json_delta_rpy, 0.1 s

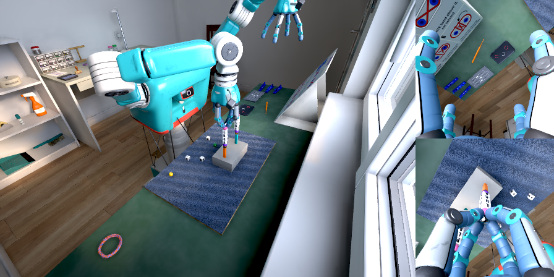R 512 -251 192, 0 0 -100, -99 10 0, 8, tips 0 -10 123, 10 0 123, 0 11 123, -11 0 123. L 521 162 369, 0 0 -100, 0 -100 0, 126, tips 0 73 123, 73 0 123, 0 -73 123, -73 0 123. Base. Camera 767 -691 514, -48 64 -60, 82 57 -5

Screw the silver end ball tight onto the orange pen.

{"right": {"rotation": {"roll": 0.1, "pitch": 0.0, "yaw": -11.6}, "grip": 0.00}}
